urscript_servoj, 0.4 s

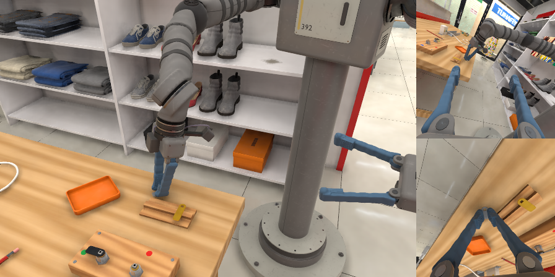R joints 85 9 -104 51 -122 84 -134, 718 -101 15, 21 -9 -97, 43 90 0, 9. L joints 29 57 -36 86 -51 73 -94, 543 234 145, 21 -98 -7, -92 -22 32, 124. Camera 1078 357 538, -64 -54 -55, -64 77 -1
servoj([1.4840, 0.1563, -1.8072, 0.8822, -2.1219, 1.4677, -2.3369]) # right
rq_move(236) # right
servoj([0.5023, 0.9959, -0.6249, 1.5096, -0.8936, 1.2824, -1.6402]) # left
rq_move(0) # left

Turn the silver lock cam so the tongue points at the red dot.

servoj([1.4856, 0.1018, -1.8192, 0.8174, -2.1478, 1.5557, -2.0707]) # right
